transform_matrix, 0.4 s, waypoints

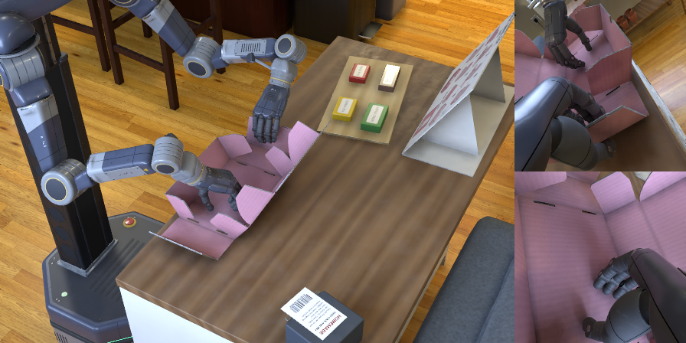R 532 -100 17, 1 0 -100, 66 75 0, 39, tips 15 20 124, 21 74 125, 4 74 125, -12 75 122, -28 77 109. L 516 152 44, 0 -14 -99, -2 99 -14, 19, tips 15 -28 124, 21 -60 125, 4 -64 125, -12 -61 122, -28 -70 110. Base. Camera 1286 -1171 1320, -38 63 -68, 87 48 -4
right matrix: -0.747 0.664 0.008 0.532 0.664 0.747 -0.002 -0.100 -0.007 0.004 -1.000 0.017; gripper: 0.039; thumb: 0.015 0.020 0.124; index: 0.021 0.074 0.125; middle: 0.004 0.074 0.125; ring: -0.012 0.075 0.122; little: -0.028 0.077 0.109
left matrix: -1.000 -0.019 0.005 0.516 -0.019 0.990 -0.137 0.152 -0.002 -0.137 -0.991 0.044; gripper: 0.019; thumb: 0.015 -0.028 0.124; index: 0.021 -0.060 0.125; middle: 0.004 -0.064 0.125; ring: -0.012 -0.061 0.122; little: -0.028 -0.070 0.110
base: 0.000 0.000 0.000

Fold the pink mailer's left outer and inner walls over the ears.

right matrix: -0.749 0.662 -0.016 0.528 0.663 0.749 -0.016 -0.102 0.001 -0.022 -1.000 0.002; gripper: 0.038; thumb: 0.016 0.019 0.125; index: 0.021 0.069 0.125; middle: 0.005 0.075 0.126; little: -0.027 0.077 0.109
left matrix: -1.000 -0.019 0.004 0.517 -0.019 0.990 -0.137 0.151 -0.002 -0.137 -0.991 0.041; gripper: 0.004; thumb: 0.015 -0.036 0.124; index: 0.021 -0.051 0.126; middle: 0.004 -0.057 0.125; ring: -0.012 -0.053 0.122; little: -0.028 -0.060 0.110
